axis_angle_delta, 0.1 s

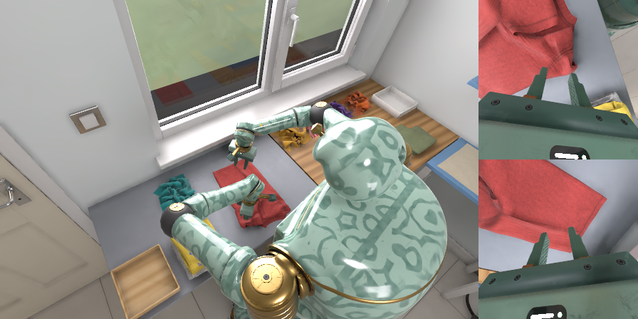R 496 -133 129, 2 3 -100, 91 41 3, 35. L 325 -11 85, 3 -4 -100, -55 84 -5, 38. Base. Camera 36 374 1049, 42 -45 -79, -69 -72 5

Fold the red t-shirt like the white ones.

right position: 1.6 0.6 -0.8; rotation: -0.48 -0.20 0.85 9.4
left position: 0.2 0.3 -0.2; rotation: -0.14 -0.06 -0.99 7.1; gripper: 3.5
base: 0.0 0.0 0.0
